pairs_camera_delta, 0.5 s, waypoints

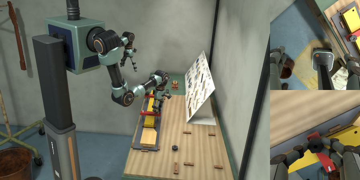R 150 129 1660, -5 91 41, -52 33 -79, 25, tips 0 -22 145, 12 22 146, -12 19 146. L -48 -174 1948, 0 91 42, 69 30 -65, 126, tips 0 75 145, 12 -74 147, -12 -74 147. Base. Camera 936, 0 -91 -42

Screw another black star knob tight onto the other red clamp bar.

R: position x=+0 y=+1 z=-1 rotation rx=+0.5 ry=-10.1 rz=-4.9 grip=+10 thumb thumb_x=+0 thumb_y=-5 thumb_z=+0 index index_x=+0 index_y=+6 index_z=+0 middle middle_x=+0 middle_y=+5 middle_z=+0 | L: position x=+0 y=+0 z=+0 rotation rx=-0.1 ry=+0.0 rz=+0.0 | base forward=+0 left=+0 turn_left=+0.0
